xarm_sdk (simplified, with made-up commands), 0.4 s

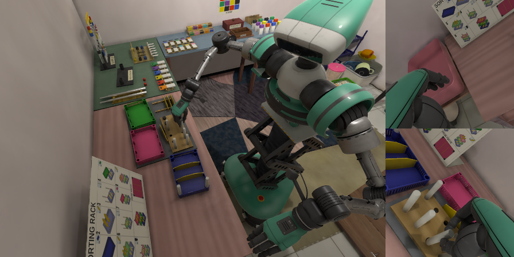R 501 -243 104, 1 -1 -100, 93 36 1, 3, tips 15 32 124, 16 58 125, 6 44 69, -10 40 61, -21 40 55. L 426 418 236, 0 -1 -100, -100 1 0, 96, tips 15 12 123, 21 -106 124, 4 -106 125, -13 -107 122, -28 -104 102. Base. Camera 668 486 907, -20 -62 -76, -94 35 -4
right.set_servo_cartesian([501.0, -243.1, 103.5, 179.5, 0.6, 111.3])
right.set_gripper_position(30)
right.move_thumb(15.1, 32.4, 123.8)
right.move_index(15.8, 57.9, 125.4)
right.move_middle(6.2, 43.8, 68.8)
right.move_ring(-9.5, 40.2, 60.8)
right.move_little(-20.7, 39.7, 54.8)
left.set_servo_cartesian([426.0, 418.3, 235.7, 179.8, -0.4, -90.4])
left.set_gripper_position(850)
left.move_thumb(15.0, 12.0, 123.1)
left.move_index(21.1, -105.7, 124.2)
left.move_middle(4.0, -106.2, 125.3)
left.move_ring(-12.5, -106.9, 121.5)
left.move_little(-28.1, -104.4, 102.2)
base.move(0.0, 0.0, 0.0)

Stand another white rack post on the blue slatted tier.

right.set_servo_cartesian([504.3, -238.3, 186.9, 179.6, 0.2, 110.7])
right.set_gripper_position(3)
right.move_thumb(16.3, 41.2, 121.2)
right.move_index(17.1, 48.4, 122.1)
right.move_middle(6.3, 43.9, 65.0)
right.move_ring(-9.5, 41.2, 57.1)
right.move_little(-20.9, 40.5, 52.3)
left.set_servo_cartesian([425.9, 418.4, 235.7, 179.8, -0.4, -90.4])
base.move(0.1, 0.2, 0.0)
